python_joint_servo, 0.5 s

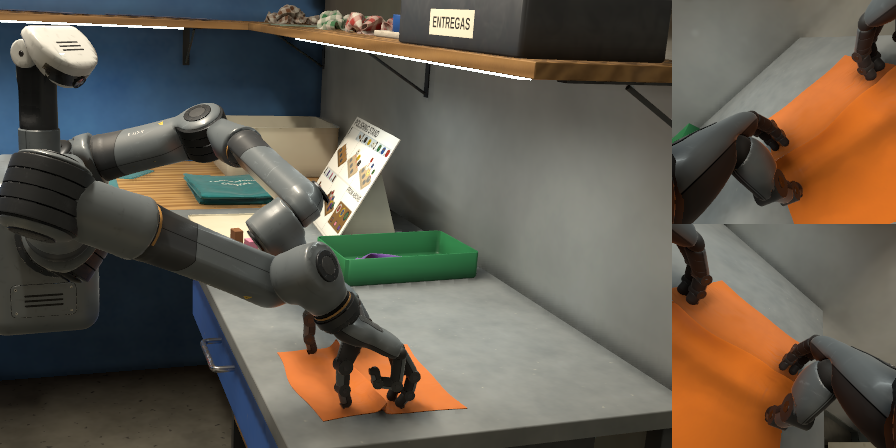R joints 54 125 -73 134 72 -33 48, 477 -431 18, 0 0 -100, 100 -9 0, 58, tips 17 11 123, 27 82 125, 6 88 125, -13 40 67. L joints 114 9 -92 71 -100 69 -95, 490 -236 18, -1 0 -100, -100 9 1, 58, tips 16 -11 123, 27 -82 124, 6 -88 126, -13 -40 67. Torso joints 459. Base. Camera 19 -1466 549, 34 91 -24, 94 -34 5
right.servo_j([0.946, 2.176, -1.278, 2.332, 1.252, -0.574, 0.840])
right.gripper.move(0.058)
right.move_thumb(0.017, 0.011, 0.123)
right.move_index(0.027, 0.082, 0.125)
right.move_middle(0.006, 0.088, 0.125)
right.move_ring(-0.013, 0.040, 0.067)
left.servo_j([1.990, 0.159, -1.601, 1.231, -1.748, 1.201, -1.658])
left.gripper.move(0.058)
left.move_thumb(0.016, -0.011, 0.123)
left.move_index(0.027, -0.082, 0.124)
left.move_middle(0.006, -0.088, 0.126)
left.move_ring(-0.013, -0.040, 0.067)
torso.move(0.459)
base.move(0.000, 0.000, 0.000)

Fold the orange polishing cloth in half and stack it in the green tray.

right.servo_j([0.940, 2.193, -1.285, 2.349, 1.264, -0.569, 0.834])
right.gripper.move(0.053)
right.move_index(0.026, 0.083, 0.125)
right.move_middle(0.006, 0.077, 0.124)
left.servo_j([1.989, 0.160, -1.600, 1.251, -1.741, 1.208, -1.645])
left.gripper.move(0.052)
left.move_thumb(0.017, -0.012, 0.123)
left.move_middle(0.006, -0.076, 0.124)
base.move(0.000, 0.000, -0.001)
